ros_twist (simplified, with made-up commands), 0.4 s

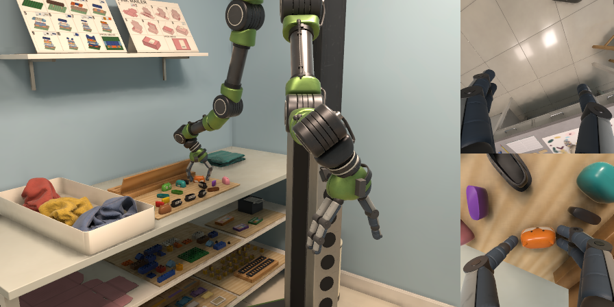R 196 -557 31, 0 1 -100, 94 -34 -1, 62, tips 0 -40 145, 12 39 147, -12 39 146. L 254 740 271, 0 0 -100, -100 0 0, 126, tips 0 75 145, 12 -74 147, -12 -74 147. Base. Camera 732 1392 632, -33 -92 -23, -94 34 -1

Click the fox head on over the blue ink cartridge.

right_twist: {linear: {x: 0.001, y: 0.000, z: 0.018}, angular: {x: 0.00, y: 0.00, z: -0.12}}
right_gripper: {position: 0.068}
right_thumb: {thumb_x: 0.000, thumb_y: 0.000, thumb_z: 0.000}
right_index: {index_x: 0.000, index_y: 0.000, index_z: 0.000}
right_middle: {middle_x: 0.000, middle_y: 0.000, middle_z: 0.000}
left_twist: {linear: {x: 0.000, y: 0.000, z: 0.000}, angular: {x: 0.00, y: 0.00, z: 0.00}}
left_gripper: {position: 0.126}
left_thumb: {thumb_x: 0.000, thumb_y: 0.000, thumb_z: 0.000}
left_index: {index_x: 0.000, index_y: 0.000, index_z: 0.000}
left_middle: {middle_x: 0.000, middle_y: 0.000, middle_z: 0.000}
cmd_vel: {linear: {x: 0.000, y: 0.000}, angular: {z: 0.000}}
